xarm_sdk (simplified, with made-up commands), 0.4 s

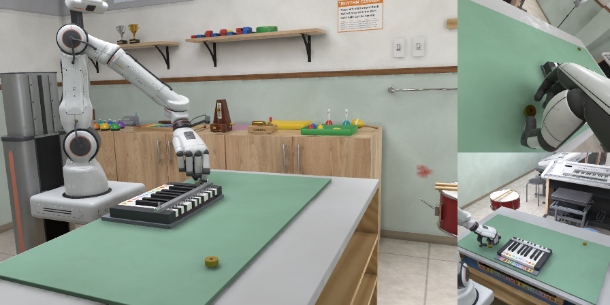R 448 130 26, 0 0 -100, 76 -65 -1, 23, tips 23 35 155, 24 98 157, 9 62 105, -14 57 94, -31 55 84. Base. Camera 1200 -1173 387, -43 89 -17, 90 43 -4
arm.set_servo_cartesian([447.7, 129.6, 26.3, -179.7, 0.0, 49.8])
arm.set_gripper_position(144)
arm.move_thumb(23.3, 35.5, 155.2)
arm.move_index(23.6, 97.8, 156.7)
arm.move_middle(9.2, 62.0, 104.9)
arm.move_ring(-14.0, 56.8, 93.7)
arm.move_little(-30.7, 55.0, 84.2)
base.move(0.0, 0.0, 0.0)

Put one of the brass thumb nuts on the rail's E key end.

arm.set_servo_cartesian([447.2, 128.3, 6.3, -179.8, -0.2, 49.7])
arm.set_gripper_position(145)
arm.move_thumb(23.5, 34.9, 155.3)
arm.move_index(23.4, 97.8, 156.6)
arm.move_middle(9.2, 62.1, 104.7)
arm.move_ring(-14.0, 56.8, 93.9)
arm.move_little(-30.3, 55.1, 84.2)
